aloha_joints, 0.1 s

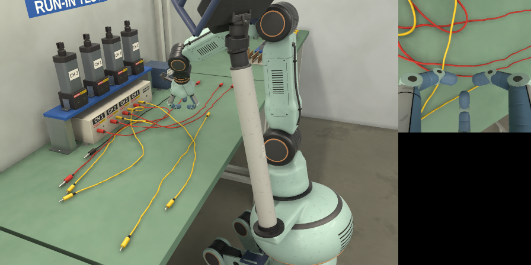R joints -13 -12 118 -34 53 145, 416 -17 80, 28 -34 -90, -43 -88 20, 28, tips 0 -22 133, 19 11 133, -20 11 133. Torso joints 30. Base. Camera -434 888 631, 57 -67 -48, -77 -64 -3
[-0.228, -0.214, 2.060, -0.586, 0.920, 2.527, 0.20, 0.000, -0.022, 0.133, 0.019, 0.011, 0.133, -0.020, 0.011, 0.133, 0.030, 0.000, 0.000, 0.000]

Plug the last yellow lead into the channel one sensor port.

[-0.082, -0.223, 2.099, -0.548, 0.917, 2.564, 0.20, 0.000, -0.022, 0.133, 0.019, 0.011, 0.132, -0.020, 0.011, 0.133, 0.030, 0.000, 0.000, 0.000]
